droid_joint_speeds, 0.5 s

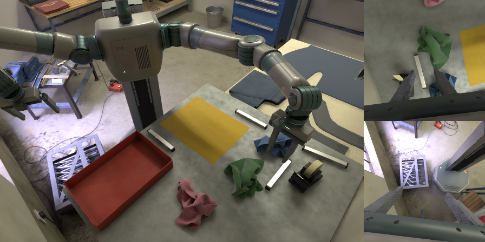R joints -15 119 17 121 -53 94 -145, 350 -439 221, -37 0 -93, 0 100 0, 128. L joints 101 35 -99 41 -78 92 -59, 786 430 162, 3 -8 -100, -91 -42 0, 55. Torso joints 660. Base. Camera 1181 0 887, -67 14 -73, 25 97 -5

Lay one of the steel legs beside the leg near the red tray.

[0.00, 0.00, 0.00, 0.00, 0.00, 0.00, 0.00, 0.00, -0.02, -0.07, 0.00, -0.20, 0.00, 0.00, -0.04, 0.57, 0.000, 0.000, 0.000, 0.000]
